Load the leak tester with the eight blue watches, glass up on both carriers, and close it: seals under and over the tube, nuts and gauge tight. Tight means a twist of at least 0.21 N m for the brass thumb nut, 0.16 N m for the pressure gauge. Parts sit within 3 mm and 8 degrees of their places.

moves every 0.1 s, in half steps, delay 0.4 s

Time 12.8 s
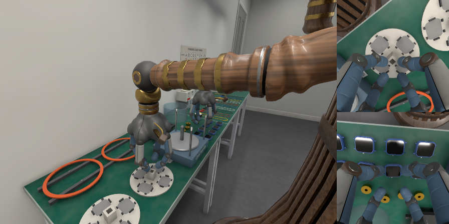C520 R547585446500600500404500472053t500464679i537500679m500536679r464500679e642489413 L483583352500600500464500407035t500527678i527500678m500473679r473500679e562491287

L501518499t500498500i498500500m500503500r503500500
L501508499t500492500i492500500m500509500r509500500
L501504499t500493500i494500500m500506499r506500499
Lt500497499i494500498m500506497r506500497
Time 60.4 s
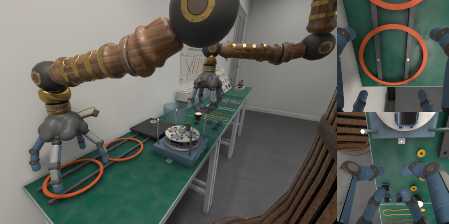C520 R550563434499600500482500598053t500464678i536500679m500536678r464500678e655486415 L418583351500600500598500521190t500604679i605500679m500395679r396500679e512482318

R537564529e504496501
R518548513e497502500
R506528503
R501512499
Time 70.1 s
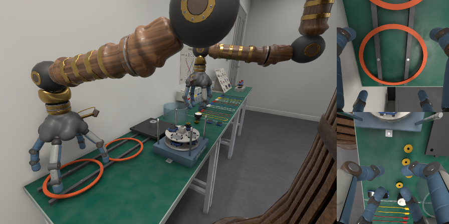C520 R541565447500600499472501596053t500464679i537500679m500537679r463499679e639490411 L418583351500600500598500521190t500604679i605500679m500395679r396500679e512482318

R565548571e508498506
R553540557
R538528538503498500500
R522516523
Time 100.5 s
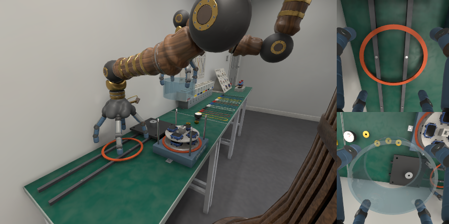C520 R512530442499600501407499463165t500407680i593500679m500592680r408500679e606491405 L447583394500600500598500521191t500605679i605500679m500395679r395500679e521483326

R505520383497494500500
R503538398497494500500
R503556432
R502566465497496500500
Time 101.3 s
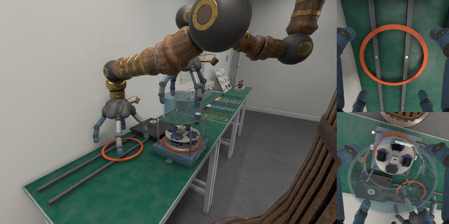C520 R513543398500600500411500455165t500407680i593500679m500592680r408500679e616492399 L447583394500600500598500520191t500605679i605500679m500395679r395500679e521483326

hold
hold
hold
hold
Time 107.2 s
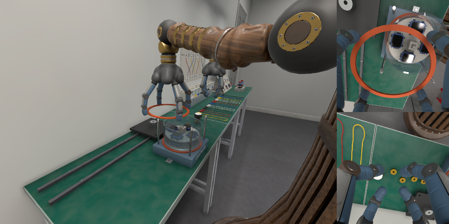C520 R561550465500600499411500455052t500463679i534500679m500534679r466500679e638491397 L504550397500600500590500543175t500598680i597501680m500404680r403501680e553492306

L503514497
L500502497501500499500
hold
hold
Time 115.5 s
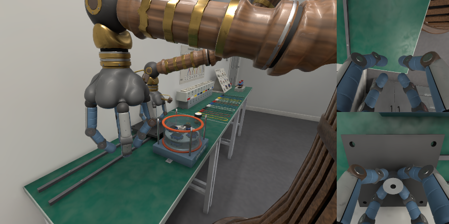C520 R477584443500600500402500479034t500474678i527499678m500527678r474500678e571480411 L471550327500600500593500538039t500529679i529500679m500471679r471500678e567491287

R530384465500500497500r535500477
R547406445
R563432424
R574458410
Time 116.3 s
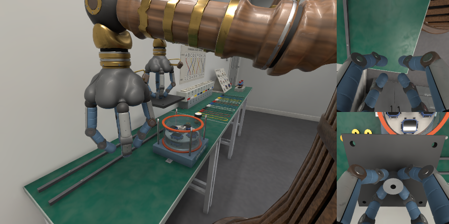C520 R491541425499600501402499480033t500474678i527500678m499527678r474500678e593488404 L471550327500600500593500538039t500529679i529500679m500471679r471500678e567491287

R560522430
R540526452
R521524476
R509516494
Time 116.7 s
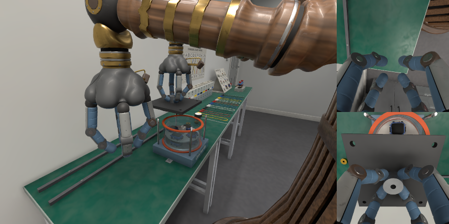C520 R508543404500600501402500480033t500474678i527500678m499527678r474500678e611491400 L471550327500600500593500538039t500529679i529500679m500471679r471500678e567491287

R504504499
Rt500523486i466499478m501465477
hold
hold
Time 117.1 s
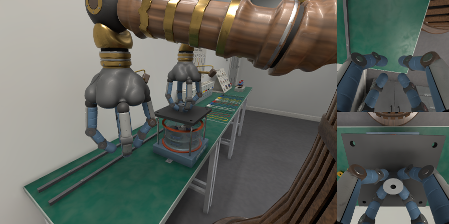C520 R513549398500600501402500479033t500474678i527500678m499527678r474500678e617492400 L471550327500600500593500538039t500529679i529500679m500471679r471500678e567491287

hold
hold
R501498501
R503500503500500503500
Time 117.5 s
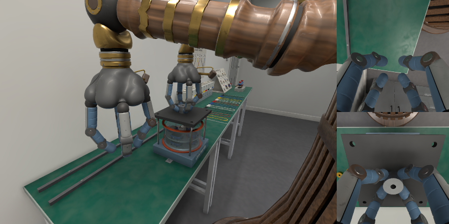C520 R514549397500600500402500479033t500474678i527500678m500527678r474500678e617492400 L471550327500600500593500538039t500529679i529500679m500471679r471500678e567491287

R504502501
R504504501 L503498500
R504506501
R504506501500500503500
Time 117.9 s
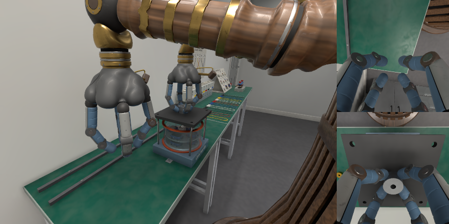C520 R513550398500600500402500479033t500474678i527500678m500527678r474500678e617492400 L471550327500600500593500538039t500529679i529500679m500471679r471500678e567491287

R503504500
R503504500
R503504500
R503504500
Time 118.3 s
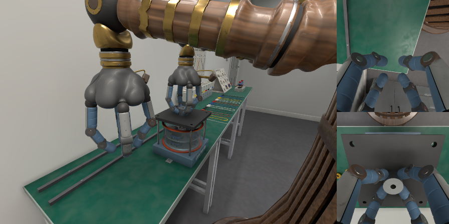C520 R514552398499600500402499479033t500474678i527500678m500527678r474500678e618492400 L471550327500600500593500538039t500529679i529500679m500471679r471500678e567491287

R503504500
R503504500
R503504500
R503504500
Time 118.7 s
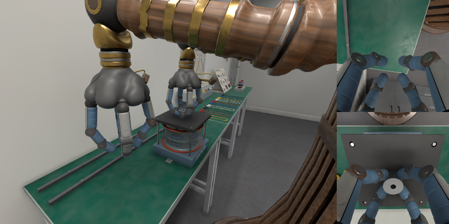C520 R514555398498600500402498479033t500474678i527500678m500527678r474500678e619492400 L471550327500600500593500538039t500529679i529500679m500471679r471500678e567491287

R503502500
R503498500
hold
hold
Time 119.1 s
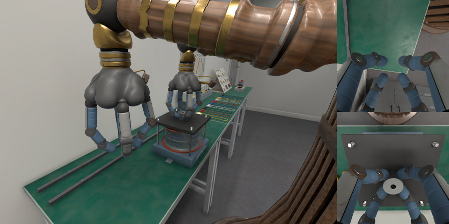C520 R514557398498600500402498479033t500474678i527500678m500527678r474500678e619492400 L471550327500600500593500538039t500529679i529500679m500471679r471500678e567491287

R503498500t500512494i481500491m501481490r519500490
R503496500t500499500i499500500m500499500r501500500
R503496500i501500500m500501500r499500500
Rt500499500i501500500m500501500r499500500
Rt500499499i501500499m500501499r499500499
R503494500t500498499i502500499m500502499r498500499
R503482500500498500500t500494500i506500500m500506500r493500500
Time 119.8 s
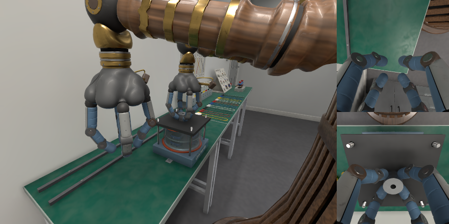C520 R514558398498600500402498479036t500472678i528500679m500528679r473500679e619492400 L471550327500600500593500538039t500529679i529500679m500471679r471500678e567491287

R503468500500496500500
R503442500499482501500t500496501
R503422503499466501500t500502500i498500500m500497500r503500500
R504422513499454501500t500504500i496500500m500495500r505500500
R505434525497448503500i496500500r505500500
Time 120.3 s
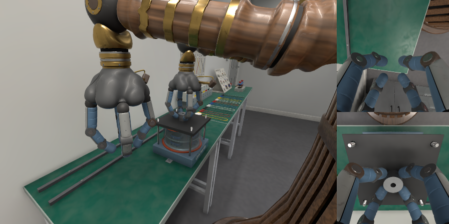C520 R514555398498600500402498478046t500467678i533500678m500533678r468500678e619492400 L471550327500600500593500538039t500529679i529500679m500471679r471500678e567491287

R510462550497440503500t500501500i497500499m500497499r503500499
R514492568497434503500t500509496i486500493m500486493r515500493
R515516575499430504500t500501500i497500499m500497499r504500499
R514528574500430506500t500507497i489500495m500489495r512500495
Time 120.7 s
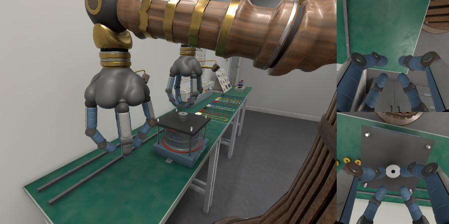C520 R514540400496600498412496452043t500469678i532500679m500531679r468500679e618492400 L471550327500600500593500538039t500529679i529500679m500471679r471500678e567491287

R514534574500430508500t500496503i507500504m500507504r493500504
R514540571500432508500t500500501i501500501m500501501r499500501
R514546571500434508500t500496502i507500504m500508504r491500504
R512560569501438510500m500504502
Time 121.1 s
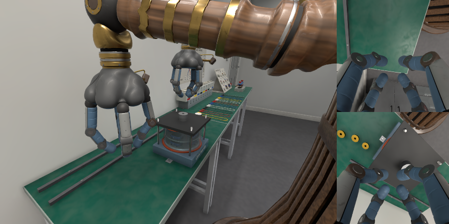C520 R516539414495600494448492415031t500473677i524500675m500524676r477500676e620492402 L471550327500600500593500538039t500529679i529500679m500471679r471500678e567491287

R512580567501446510500
R510596547501464507500
R506606523503486503500
R504600507
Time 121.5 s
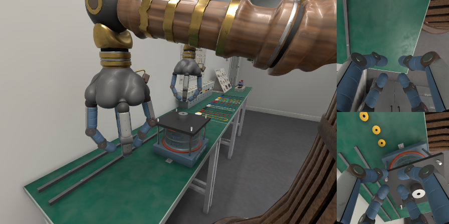C520 R518548428494599490493489401034t500472678i526500677m500526677r475500677e620492403 L471550327500600500593500538039t500529679i529500679m500471679r471500678e567491287

R503586500
R501562499
R501538499
R503518497
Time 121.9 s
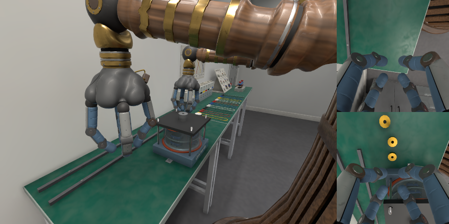C520 R520572439493599487521489403039t500471678i529500679m500529679r471500679e618492404 L471550327500600500593500538039t500529679i529500679m500471679r471500678e567491287

R501506499
R501500499
hold
hold
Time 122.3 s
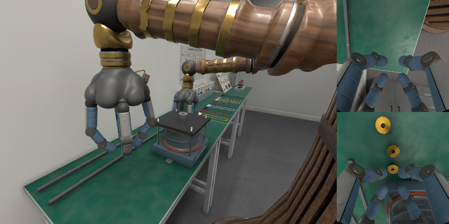C520 R520584439493599488521490403039t500471678i529500679m500529679r471500679e617492404 L471550327500600500593500538039t500529679i529500679m500471679r471500678e567491287

hold
R501514499
R501530499
R501538499
R501540499
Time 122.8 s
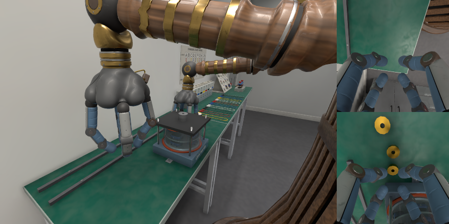C520 R520584439492599489521490403039t500471678i529500679m500529679r471500679e617492404 L471550327500600500593500538039t500529679i529500679m500471679r471500678e567491287

R501532499
R503518500500498503500t500502500i498500500m500497500r503500500
R503508500t500508500i492500500m500492500r509500500
R503504500500500500500t500511500i488500500m500488500r512500500
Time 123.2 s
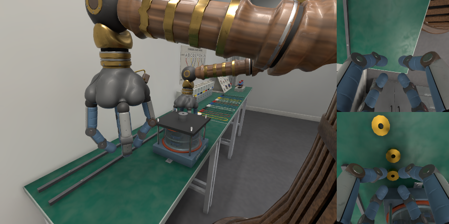C520 R519593439493599488521490403039t500471678i529500679m500529679r471500679e614492404 L471550327500600500593500538039t500529679i529500679m500471679r471500678e567491287

Rt500504500i497500499m500498499r502500499
Rt500503498i494500497m500494496r506500496
Rt500506495i489500493m500488492r512500492
Rt500508495i486500492m500485492r515500492
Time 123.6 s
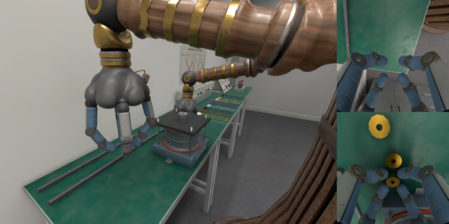C520 R519595439492599488522490403027t500477679i524500679m500523680r477500680e614492404 L471550327500600500593500538039t500529679i529500679m500471679r471500678e567491287

Rm500487493r513500493
R501496499m500488494
R501482499i488500494
R501462499
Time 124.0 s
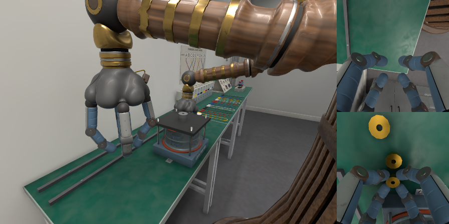C520 R519596439492599488521490403025t500477678i523500678m500522678r478500678e614492404 L471550327500600500593500538039t500529679i529500679m500471679r471500678e567491287

R503432500
R503404500
R501384499
R501376499
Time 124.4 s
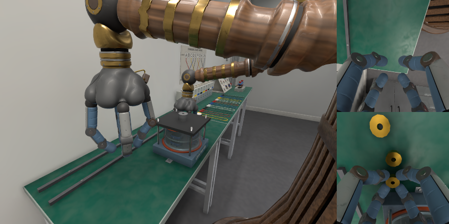C520 R519591439492599488521490403025t500477678i522500678m500522678r478500678e615492404 L471550327500600500593500538039t500529679i529500679m500471679r471500678e567491287

R501382490499494499500
R500396472500486497500
R499418439501470499500
R499438405501454499500
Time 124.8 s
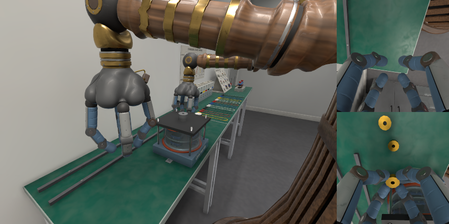C520 R520567439491599489521491403025t500477678i522500678m500522678r478500678e620492403 L471550327500600500593500538039t500529679i529500679m500471679r471500678e567491287

R501460384503436497500
R501478373503424497500
R498486370500418497500
R498488370497418497500
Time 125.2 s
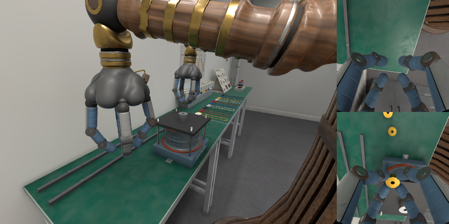C520 R519550429493599489537492408025t500477678i522500678m500522678r478500678e621492402 L471550327500600500593500538039t500529679i529500679m500471679r471500678e567491287

R501488373497422497500
R501490378496430499500t500508495i487499493r512500494
R501500395496448499500
R502514417496464499500
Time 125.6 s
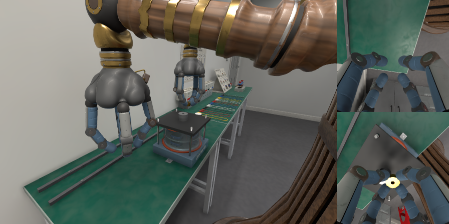C520 R519544397503599490586493450025t500477678i522500678m500522678r478500678e620492401 L471550327500600500593500538039t500529679i529500679m500471679r471500678e567491287

R502522451496478499500
R502524482497490500500
R503514497
hold
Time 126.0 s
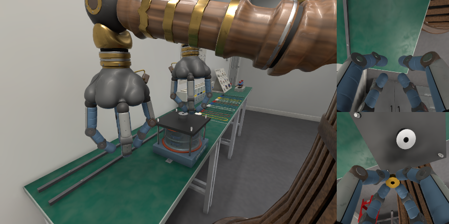C520 R519544376508599490599491488025t500477677i522499678m500522678r478500678e616492399 L471550327500600500593500538039t500529679i529500679m500471679r471500678e567491287

Rm501489495
hold
R503500500
R501508501501500501500
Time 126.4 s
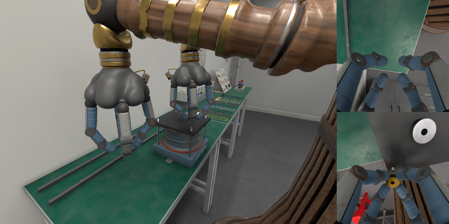C520 R519548371509599490599490495025t500477677i522499678m500522678r478500678e614492399 L471550327500600500593500538039t500529679i529500679m500471679r471500678e567491287

R501514501501500504500
R503518500503500506500
R504522501504500507500
R501524501
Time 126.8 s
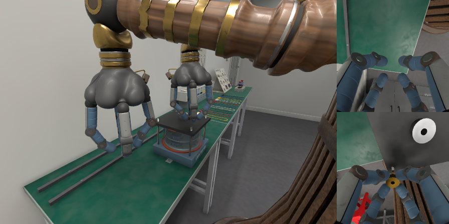C520 R519549371509599490599491495025t500477677i522499678m500522678r478500678e615492399 L471550327500600500593500538039t500529679i529500679m500471679r471500678e567491287

R503524500
R503518500500500503500
R501512501500502503500
R501504501501516501500
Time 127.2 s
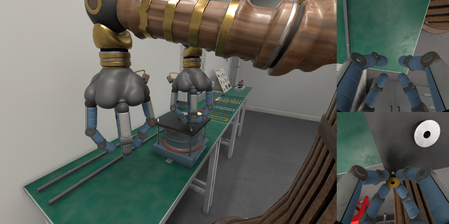C520 R519554372505600492600494495025t500477677i522499678m500522678r478500678e617492399 L471550327500600500593500538039t500529679i529500679m500471679r471500678e567491287

R501500501500534500500
R503500503499560501500m500488494r511498494
R503500503500582500500e518500510
R504500501500592500500
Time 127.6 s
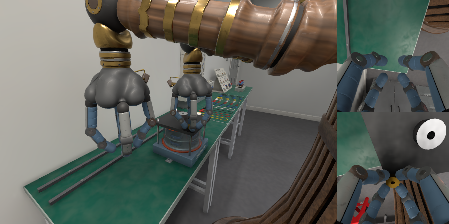C520 R519557371504600492599495490025t500477677i522499678m500522678r478501678e618492399 L471550327500600500593500538039t500529679i529500679m500471679r471500678e567491287

R504500501501592501500
R504500501500590500500
R503500500500590500500
R503500500500588500500
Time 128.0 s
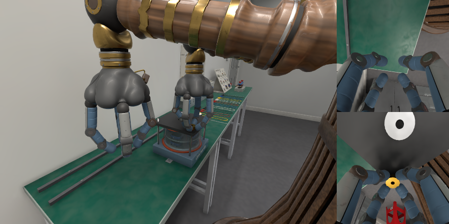C520 R519557371499600491578495438025t500477677i522499678m500522678r478500678e621492400 L471550327500600500593500538039t500529679i529500679m500471679r471500678e567491287

R504500501500582500500
R503500500501572501500
R503500500501544501500
R504500501500514500500
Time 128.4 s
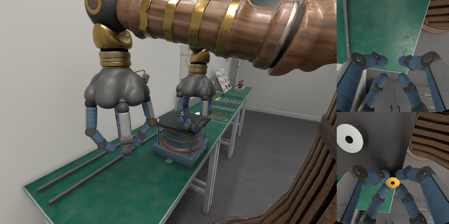C520 R519557371494600494520495402025t500477677i522499678m500522678r478500678e625492400 L471550327500600500593500538039t500529679i529500679m500471679r471500678e567491287

hold
hold
Rt500505498i493500496m500494497r506499497
R504498501t500501500i499500500m500499500r501500500
